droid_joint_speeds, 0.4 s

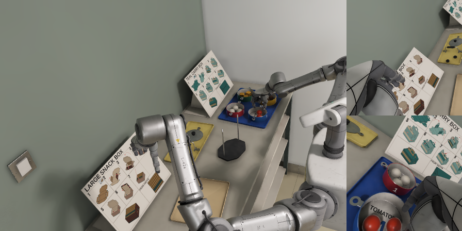R joints 93 117 -114 120 68 -35 45, 498 -604 862, 0 0 -100, 98 -19 0, 24, tips 14 22 135, 16 77 136, 7 47 75, -11 44 67. L joints 95 76 -37 90 102 -99 14, 603 349 1251, 0 0 -100, -87 50 0, 104, tips 9 10 133, 25 -112 135, 6 -113 135, -11 -113 131. Torso joints 561. Base. Camera 36 987 1995, 47 -68 -56, -87 -47 -15

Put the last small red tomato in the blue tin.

[0.18, 0.06, 0.42, 0.15, 0.49, -0.44, -0.41, 0.67, 0.000, -0.007, 0.000, 0.000, 0.009, 0.000, -0.003, 0.000, 0.010, 0.000, -0.001, 0.005, 0.00, 0.00, 0.00, 0.00, 0.00, 0.00, 0.00, 0.00, 0.000, 0.000, 0.000, 0.000, 0.000, 0.000, 0.000, 0.000, 0.000, 0.000, 0.000, 0.000, 0.000, 0.000, 0.000, 0.000]
